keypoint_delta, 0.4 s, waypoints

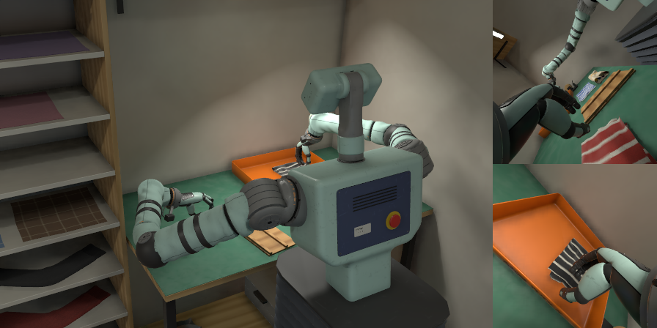R 239 922 1886, 10 98 -18, -48 20 86, 31, tips 13 18 104, 18 61 105, 3 61 105. L -108 922 1507, 42 88 23, -77 48 -43, 30, tips 13 -18 105, 18 -60 106, 4 -60 105. Base. Camera 1013, 1 44 90, 100 -2 0

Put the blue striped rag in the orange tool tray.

R502498447521507535481500513t500498500i500502500m500500500 L500500500t500500500i500500500m500500500 B500500500
